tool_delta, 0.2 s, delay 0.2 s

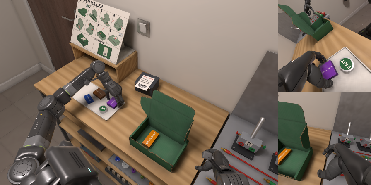R 251 745 326, -39 87 31, 67 4 74, 52, tips 15 13 124, 24 81 125, 6 80 125, -10 40 66, -21 39 60. L -144 837 722, 0 100 0, -81 0 59, 69, tips 15 -6 125, 24 -90 126, 6 -89 125, -10 -40 66, -22 -39 59. Base. Camera 1686, 0 73 69, 100 0 0

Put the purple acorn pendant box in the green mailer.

R500500500500500500501t500500500i500500500m501500500r500500500l501500500 L500500505500500500485t500486499i500507500m500510499r500499499l501500499 B500500500
